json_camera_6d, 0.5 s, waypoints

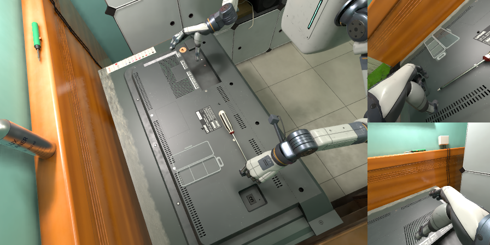R 3 -291 914, -35 84 40, -91 -42 7, 96, tips 15 -12 123, 21 106 124, 4 106 125, -13 107 122, -28 104 102. L 250 165 767, 17 42 89, 92 -39 1, 44, tips 16 -6 121, 15 -87 122, 7 -44 74, -10 -40 67, -21 -39 60. Camera 917, -15 -41 -90
{"right": {"position": [0.003, -0.291, 0.914], "rotation": [-0.231, 0.339, -0.912, -0.906, -0.417, 0.075], "gripper": 0.096, "thumb": [0.015, -0.012, 0.123], "index": [0.021, 0.106, 0.124], "middle": [0.004, 0.106, 0.125], "ring": [-0.013, 0.107, 0.122], "little": [-0.028, 0.104, 0.102]}, "left": {"position": [0.250, 0.165, 0.767], "rotation": [-0.353, -0.820, 0.451, 0.920, -0.393, 0.006], "gripper": 0.044, "thumb": [0.016, -0.006, 0.121], "index": [0.015, -0.087, 0.122], "middle": [0.007, -0.044, 0.074], "ring": [-0.010, -0.040, 0.067], "little": [-0.021, -0.039, 0.060]}}

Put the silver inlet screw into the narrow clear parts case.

{"right": {"position": [0.003, -0.291, 0.914], "rotation": [-0.231, 0.339, -0.912, -0.906, -0.417, 0.075], "gripper": 0.096, "thumb": [0.015, -0.012, 0.123], "index": [0.021, 0.106, 0.124], "middle": [0.004, 0.106, 0.125], "ring": [-0.013, 0.107, 0.122], "little": [-0.028, 0.104, 0.102]}, "left": {"position": [0.250, 0.171, 0.784], "rotation": [-0.353, -0.820, 0.451, 0.920, -0.393, 0.006], "gripper": 0.030, "thumb": [0.015, -0.016, 0.112], "index": [0.016, -0.077, 0.113], "middle": [0.007, -0.044, 0.073], "ring": [-0.010, -0.040, 0.066], "little": [-0.021, -0.039, 0.059]}}
